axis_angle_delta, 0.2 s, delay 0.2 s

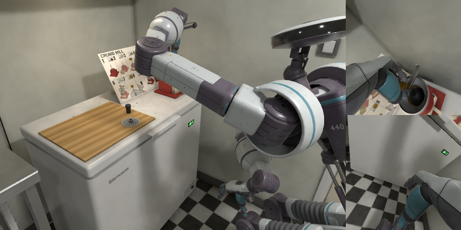R 249 132 520, 0 0 -100, 100 9 0, 119, tips 21 -14 152, 30 130 154, 6 130 155. L 915 19 1082, 1 1 -100, -97 25 -1, 19, tips 23 -38 153, 34 -78 154, 8 -76 154. Base. Camera -236 824 1428, 72 -51 -47, -57 -82 1

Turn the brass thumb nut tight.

right position: 0.0 0.0 0.0; thumb: 0.0 0.0 0.0; index: 0.0 0.0 0.0; middle: 0.0 0.0 0.0
left position: 0.1 -0.1 0.1; rotation: -0.03 0.00 -1.00 32.3; gripper: 0.4; thumb: 0.3 -3.0 -1.1; index: -0.2 1.3 -0.4; middle: 0.0 1.5 -0.6
base: 0.0 0.0 0.0
